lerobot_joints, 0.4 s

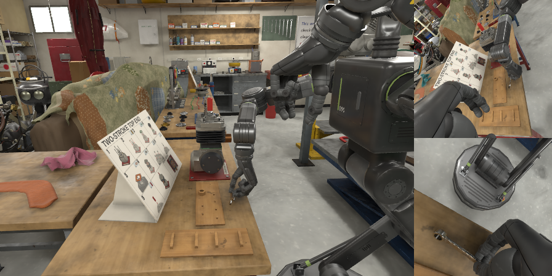R joints 75 15 -95 92 74 -78 -97, 437 1 26, 60 1 -80, -80 9 -59, 0, tips 15 39 124, 20 53 125, 5 53 124, -10 43 56, -22 41 51. L joints 140 82 -106 109 125 -84 -26, 348 330 386, 0 0 -100, -51 86 0, 34, tips 15 -22 124, 24 -71 125, 6 -71 125, -10 -40 66, -21 -39 60. Torso joints 294. Base. Camera 505 782 499, 3 -94 -33, -100 -2 -2
{"right_j1.pos": 75.3, "right_j2.pos": 14.6, "right_j3.pos": -95.1, "right_j4.pos": 91.6, "right_j5.pos": 74.1, "right_j6.pos": -77.7, "right_j7.pos": -97.5, "right_grip.pos": 0, "right_thumb_x.pos": 15.1, "right_thumb_y.pos": 38.8, "right_thumb_z.pos": 124.3, "right_index_x.pos": 20.0, "right_index_y.pos": 52.5, "right_index_z.pos": 125.3, "right_middle_x.pos": 5.2, "right_middle_y.pos": 52.5, "right_middle_z.pos": 124.3, "right_ring_x.pos": -9.8, "right_ring_y.pos": 42.5, "right_ring_z.pos": 56.0, "right_little_x.pos": -21.8, "right_little_y.pos": 41.5, "right_little_z.pos": 51.0, "left_j1.pos": 140.4, "left_j2.pos": 81.8, "left_j3.pos": -106.1, "left_j4.pos": 109.1, "left_j5.pos": 124.9, "left_j6.pos": -84.3, "left_j7.pos": -25.6, "left_grip.pos": 35, "left_thumb_x.pos": 15.0, "left_thumb_y.pos": -22.5, "left_thumb_z.pos": 123.9, "left_index_x.pos": 23.7, "left_index_y.pos": -70.9, "left_index_z.pos": 125.3, "left_middle_x.pos": 6.0, "left_middle_y.pos": -71.2, "left_middle_z.pos": 125.2, "left_ring_x.pos": -9.8, "left_ring_y.pos": -40.3, "left_ring_z.pos": 65.8, "left_little_x.pos": -21.4, "left_little_y.pos": -38.8, "left_little_z.pos": 59.9, "t1.pos": 293.6, "forward.pos": 0.0, "left.pos": 0.0, "turn_left.pos": 0.0}

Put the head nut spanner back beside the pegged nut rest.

{"right_j1.pos": 75.0, "right_j2.pos": 14.1, "right_j3.pos": -96.7, "right_j4.pos": 91.9, "right_j5.pos": 72.1, "right_j6.pos": -77.6, "right_j7.pos": -98.4, "right_grip.pos": 0, "right_thumb_x.pos": 15.0, "right_thumb_y.pos": 59.8, "right_thumb_z.pos": 115.2, "right_index_x.pos": 19.9, "right_index_y.pos": 38.4, "right_index_z.pos": 119.3, "right_middle_x.pos": 5.1, "right_middle_y.pos": 45.7, "right_middle_z.pos": 120.7, "right_ring_x.pos": -9.9, "right_ring_y.pos": 42.8, "right_ring_z.pos": 56.0, "right_little_x.pos": -21.4, "right_little_y.pos": 41.5, "right_little_z.pos": 50.9, "left_j1.pos": 140.4, "left_j2.pos": 81.8, "left_j3.pos": -106.1, "left_j4.pos": 109.1, "left_j5.pos": 124.9, "left_j6.pos": -84.3, "left_j7.pos": -25.6, "left_grip.pos": 35, "left_thumb_x.pos": 14.9, "left_thumb_y.pos": -22.6, "left_thumb_z.pos": 123.9, "left_index_x.pos": 23.7, "left_index_y.pos": -71.0, "left_index_z.pos": 125.3, "left_middle_x.pos": 5.5, "left_middle_y.pos": -70.7, "left_middle_z.pos": 124.8, "left_ring_x.pos": -9.9, "left_ring_y.pos": -40.4, "left_ring_z.pos": 65.8, "left_little_x.pos": -21.2, "left_little_y.pos": -38.7, "left_little_z.pos": 59.9, "t1.pos": 293.7, "forward.pos": 0.0, "left.pos": -0.1, "turn_left.pos": 0.0}
